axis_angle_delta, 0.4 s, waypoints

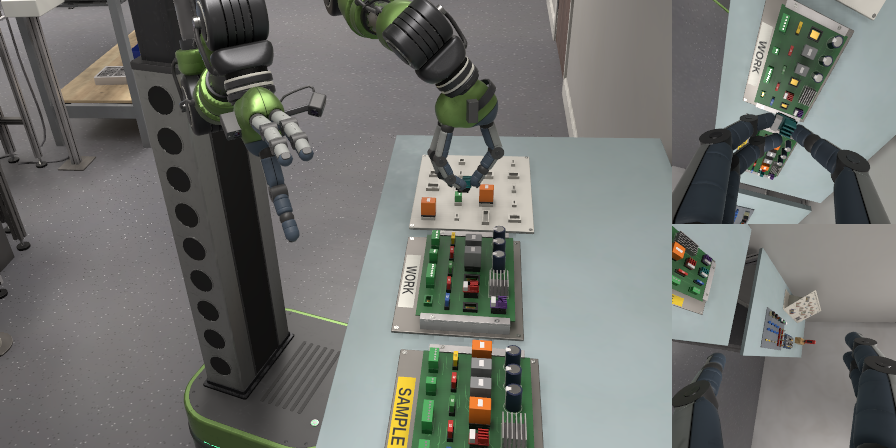R 461 -586 372, 67 -62 -41, 30 -28 91, 126, tips 0 -75 146, 12 74 147, -12 74 147. L 559 -250 226, 4 -12 -99, 85 52 -3, 12, tips 0 16 145, 12 -18 147, -12 -8 144. Base. Camera 847 -1187 787, -41 73 -54, 90 44 -8

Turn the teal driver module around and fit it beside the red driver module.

right position: -0.1 0.2 0.1; rotation: -0.75 -0.66 -0.02 0.1; index: 0.0 0.0 0.0; middle: 0.0 0.0 0.0
left position: 0.0 0.1 0.0; rotation: -0.62 0.26 0.74 0.5; gripper: 0.0; thumb: 0.0 -0.6 -0.3; index: 0.0 1.0 -0.3; middle: 0.0 0.0 0.0
base: 2.1 -7.0 2.4
